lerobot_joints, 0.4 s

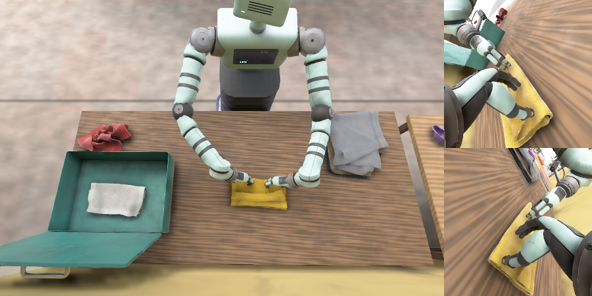R joints 78 34 -59 60 116 -68 -40, 635 -52 34, 14 0 -99, 6 100 1, 53, tips 13 7 104, 18 72 105, 4 73 105. L joints 72 26 -31 47 109 -92 -50, 651 104 33, 14 -1 -99, 7 100 0, 53, tips 13 -6 104, 18 -72 106, 4 -72 105. Torso joints 183. Base. Camera 854 -129 1135, -33 -1 -94, -1 100 -1
{"right_j1.pos": 78.1, "right_j2.pos": 33.5, "right_j3.pos": -59.5, "right_j4.pos": 59.5, "right_j5.pos": 116.4, "right_j6.pos": -67.5, "right_j7.pos": -39.8, "right_grip.pos": 65, "right_thumb_x.pos": 12.8, "right_thumb_y.pos": 6.9, "right_thumb_z.pos": 104.3, "right_index_x.pos": 17.6, "right_index_y.pos": 72.0, "right_index_z.pos": 105.1, "right_middle_x.pos": 3.8, "right_middle_y.pos": 72.6, "right_middle_z.pos": 105.2, "left_j1.pos": 72.1, "left_j2.pos": 26.2, "left_j3.pos": -31.4, "left_j4.pos": 47.1, "left_j5.pos": 109.0, "left_j6.pos": -92.1, "left_j7.pos": -50.1, "left_grip.pos": 66, "left_thumb_x.pos": 12.7, "left_thumb_y.pos": -6.3, "left_thumb_z.pos": 104.4, "left_index_x.pos": 17.7, "left_index_y.pos": -72.4, "left_index_z.pos": 105.8, "left_middle_x.pos": 3.8, "left_middle_y.pos": -72.1, "left_middle_z.pos": 105.5, "t1.pos": 183.0, "forward.pos": 0.0, "left.pos": 0.0, "turn_left.pos": 0.0}

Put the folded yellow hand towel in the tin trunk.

{"right_j1.pos": 77.2, "right_j2.pos": 33.2, "right_j3.pos": -59.6, "right_j4.pos": 59.6, "right_j5.pos": 115.5, "right_j6.pos": -66.7, "right_j7.pos": -40.2, "right_grip.pos": 66, "right_thumb_x.pos": 12.8, "right_thumb_y.pos": 7.1, "right_thumb_z.pos": 104.3, "right_index_x.pos": 17.6, "right_index_y.pos": 71.8, "right_index_z.pos": 105.1, "right_middle_x.pos": 3.9, "right_middle_y.pos": 72.8, "right_middle_z.pos": 105.3, "left_j1.pos": 70.8, "left_j2.pos": 26.3, "left_j3.pos": -31.5, "left_j4.pos": 48.3, "left_j5.pos": 108.2, "left_j6.pos": -91.1, "left_j7.pos": -49.9, "left_grip.pos": 65, "left_thumb_x.pos": 13.0, "left_thumb_y.pos": -6.0, "left_thumb_z.pos": 105.0, "left_index_x.pos": 17.7, "left_index_y.pos": -71.4, "left_index_z.pos": 104.8, "left_middle_x.pos": 3.8, "left_middle_y.pos": -71.8, "left_middle_z.pos": 105.4, "t1.pos": 183.0, "forward.pos": 0.0, "left.pos": 0.2, "turn_left.pos": 0.0}
